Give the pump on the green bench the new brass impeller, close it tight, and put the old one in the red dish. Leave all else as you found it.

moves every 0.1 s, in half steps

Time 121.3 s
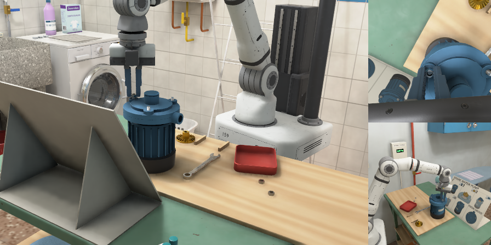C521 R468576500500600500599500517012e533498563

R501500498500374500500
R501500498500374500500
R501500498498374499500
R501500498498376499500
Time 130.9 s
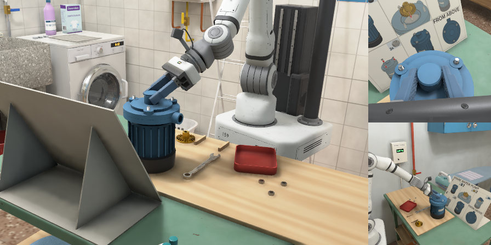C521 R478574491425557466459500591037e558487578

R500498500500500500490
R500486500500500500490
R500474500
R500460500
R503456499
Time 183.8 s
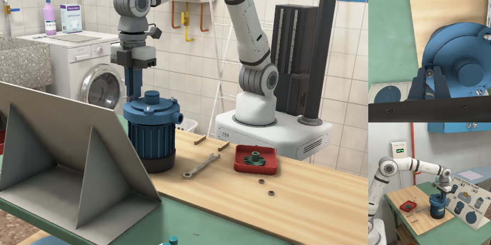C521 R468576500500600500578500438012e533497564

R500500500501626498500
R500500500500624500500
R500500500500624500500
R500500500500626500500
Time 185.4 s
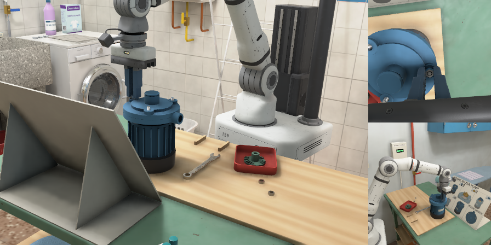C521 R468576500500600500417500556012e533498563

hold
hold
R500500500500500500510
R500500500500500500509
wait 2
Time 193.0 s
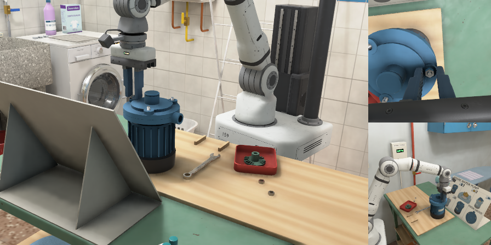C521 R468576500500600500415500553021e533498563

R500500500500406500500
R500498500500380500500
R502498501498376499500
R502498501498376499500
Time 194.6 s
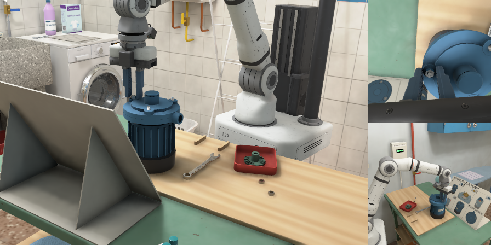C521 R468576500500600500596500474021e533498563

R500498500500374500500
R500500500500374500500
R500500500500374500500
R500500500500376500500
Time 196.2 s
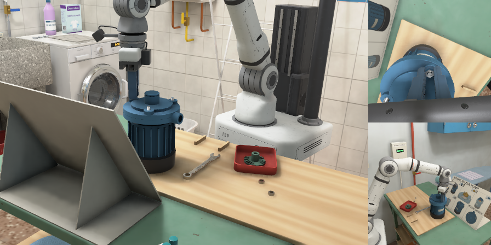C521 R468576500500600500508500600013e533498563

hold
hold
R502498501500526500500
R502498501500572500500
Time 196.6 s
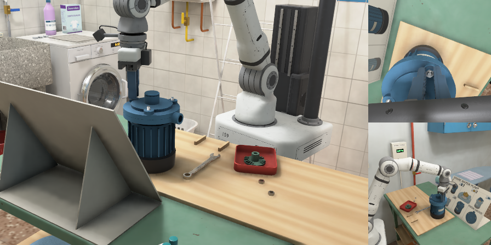C521 R468576500500600500519500598012e533498563

R502498501500610500500
R502498501500624500500
R500498500500626500500
R500498500501626498500
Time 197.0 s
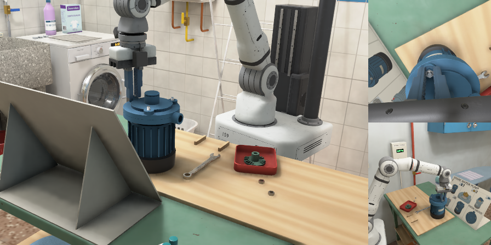C521 R468577500500600500581500559012e533497564

R500498500501626498500
R500498500500626500500
R500498500500626500500
R500498500500626500500
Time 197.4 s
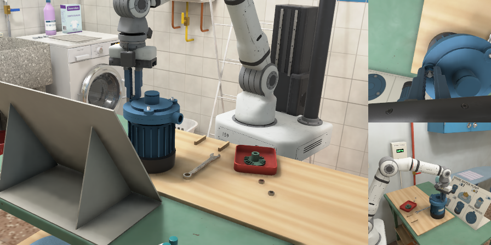C521 R468577500500600500594500465012e533498563

R500498500500626500500
R500498500500626500500
R500498500500626500500
R500498500500626500500
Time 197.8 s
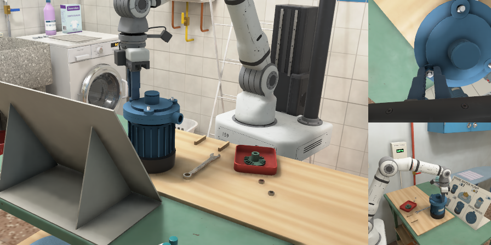C521 R468577500500600500533500406012e533497564

R500498500500626500500
R500498500500626500500
R500498500500626500500
R500498500500626500500
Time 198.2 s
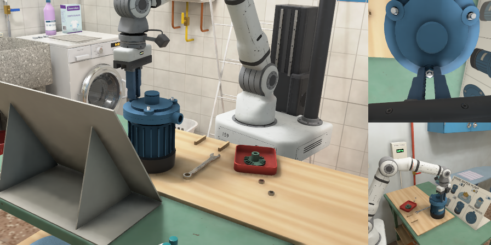C521 R468577500500600500448500414012e533497564

R499498502500626500500
R499498502501626498500
R499498502501626498500
R499498502500626500500
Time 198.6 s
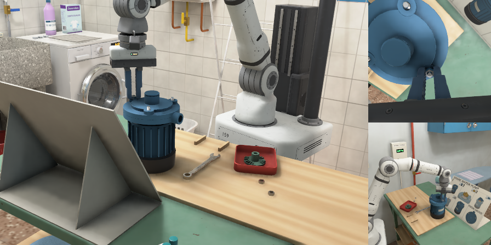C521 R468577500500600500401500485012e533498563

R499498502502600501500
R500498500502554501500
R500498500500518500500
hold
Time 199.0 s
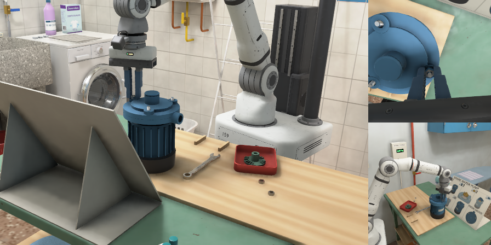C521 R468577500500600500402500519012e533498563

hold
R500498500500502500500
hold
R500500500500502500514
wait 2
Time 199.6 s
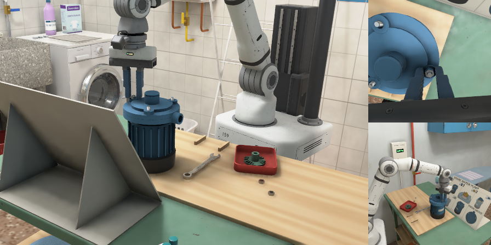C521 R468577500500600500402500519023e533498563

hold
hold
hold
R502488501500498500500
R502466501500492500500
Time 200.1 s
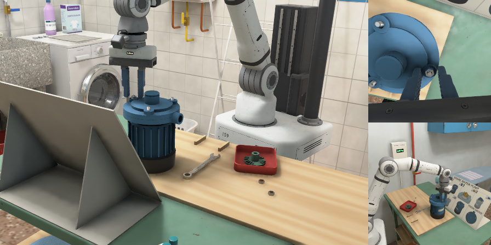C521 R468575500500600500402500519026e533498563

R500440500500470500500
R498422499500436500500
R509418494500408500500
R529428485500394500500
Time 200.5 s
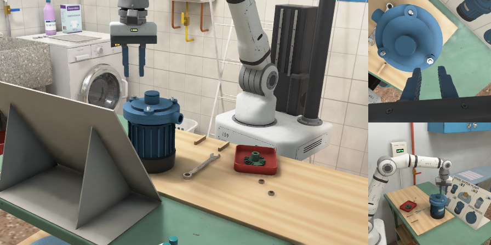C521 R469562499500600500402500481026e535496565

R552450472500386500500
R571478461500382500500
R583502454500380500500
R587518452501378498500
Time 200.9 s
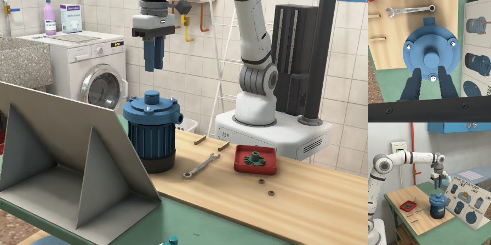C521 R482556492499600500446499416026e541494565

R586526454501378498500
R584532452499378497500
R585534455498378499500
R583536454498378499500
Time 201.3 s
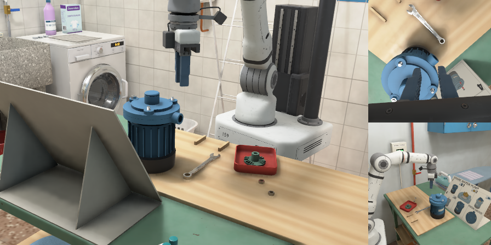C521 R501563482500600500539500408026e547494562

R583536454500378500500
R583536454500378500500
R583536454500380500500
R583536454498380499500
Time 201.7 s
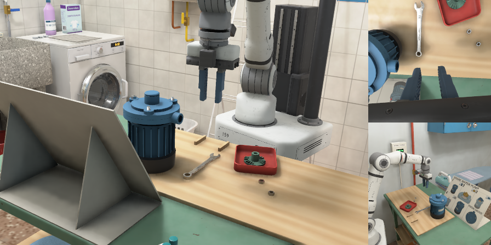C521 R518571473499600500595501468026e552494558

R583538454499378497500
R583538454501378498500
R582540456500380500500
R582542456498380499500
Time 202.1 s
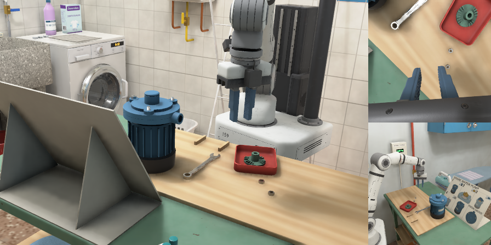C521 R535579464500600500587500550026e556497552

R578548458498382499500
R574554457498382499500
R565566464500384500500
R552574472500388500500
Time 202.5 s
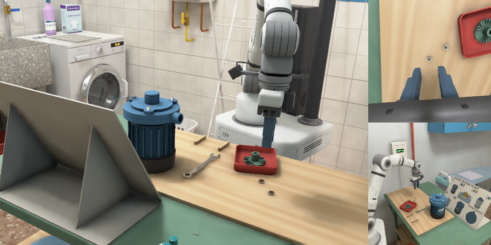C521 R549591456499600501523499597026e561501544

R534584482498392499500
R518586490498394499500
R507578497498396499500
R503562499500398500500
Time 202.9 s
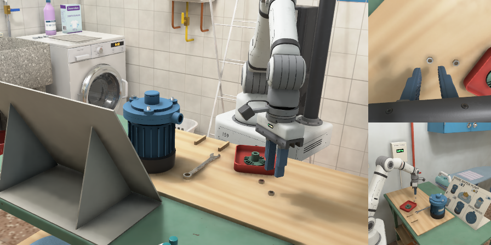C521 R553606454500600500459500591026e562505537

R499540502500420500500
R500516500500458500500
hold
hold
hold
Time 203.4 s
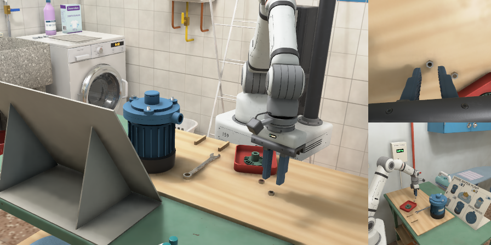C521 R553611454500600500429499571026e562507535

R499520502
R499540502
R500546500
R500536500
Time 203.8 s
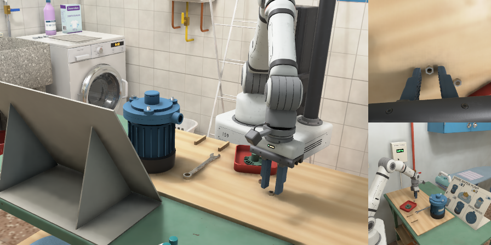C521 R553618454500600500430499571026e561509533

R500520500498500499500
hold
hold
hold
hold
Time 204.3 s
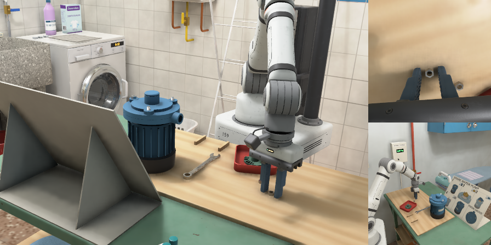C521 R553620454500600500430500571026e561510532

R500500500500500500474
hold
hold
hold
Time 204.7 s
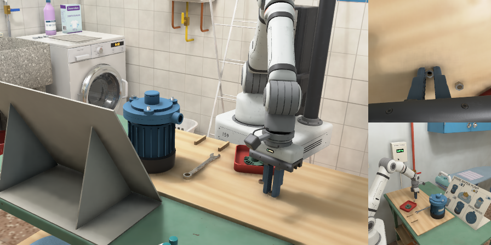C521 R553620454500600500430500571012e561510532

hold
hold
R500486500
R500462500
R488438511500504500500
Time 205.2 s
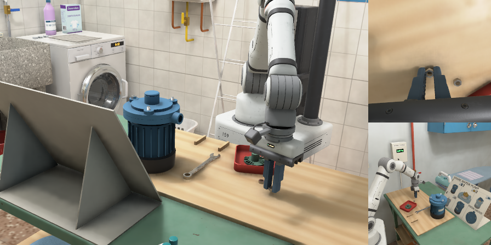C521 R553615454500600500430500571012e561509533

R464426529500510500500
R443424544500514500500
R433428551500516500500
R430434555502518501500
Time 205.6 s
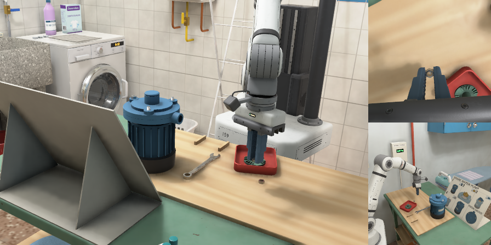C521 R541600463500600499437501578012e558501544

R428434555502520501500
R425436556502520501500
R427436557500520500500
R427438557500520500500
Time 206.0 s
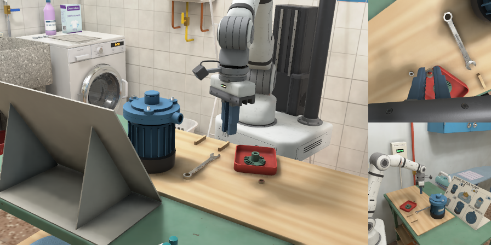C521 R526587474500600499449501586012e554495555

R427436557502522501500
R425438556502522501500
R425438556502522501500
R424438558500522500500
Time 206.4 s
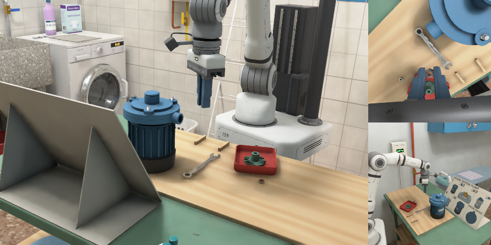C521 R511575485500600500463500593012e552492564

R424440558500524500500
R424448558502524501500
R425456556502522501500
R441482545502518501500
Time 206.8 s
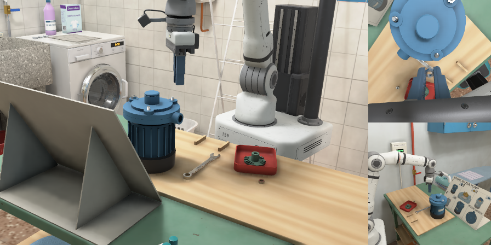C521 R496564497500600500478500598012e550490571

R470516523
R494532506
R501522498500500500500
hold
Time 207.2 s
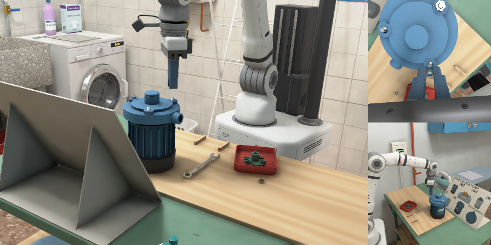C521 R493569498500600500481500598012e548491571

hold
hold
R500518500
R500534500
R501538498
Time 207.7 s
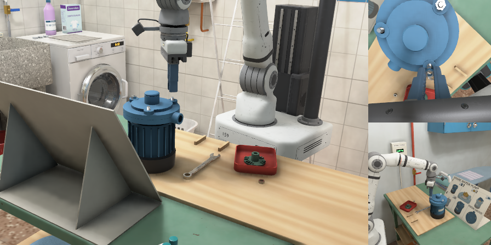C521 R493572498500600500481500598012e548491570

R501526498
R500512500
hold
hold
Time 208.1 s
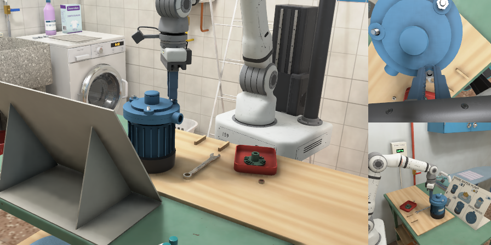C521 R493576498500600500481500598012e547491570

R501500498500548500500
R501500498500598500500
R501500498500624500500
R501500498500626500500
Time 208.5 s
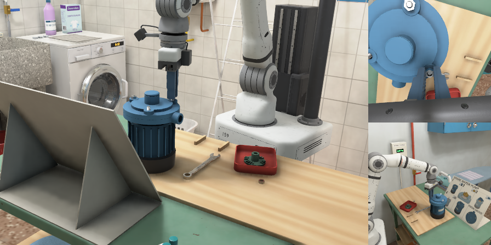C521 R493576498500600500523500597012e547491570

R501500498500626500500
R501500498500626500500
R501500498500626500500
R501500498500626500500
